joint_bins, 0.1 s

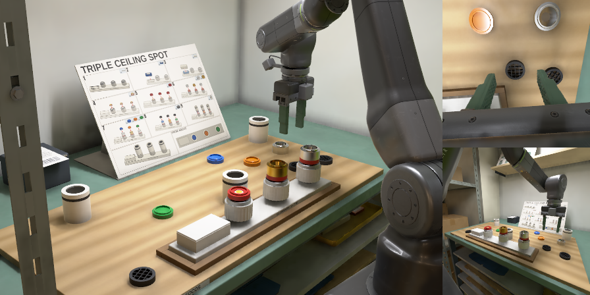R joints 20 42 73 0 66 -25, 559 -250 123, -1 0 -100, 9 -100 -1, 59. Torso joints 469. Base. Camera -293 792 574, 68 -64 -36, -68 -73 1

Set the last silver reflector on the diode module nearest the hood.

130 139 113 128 132 126 136 128 128 128 128
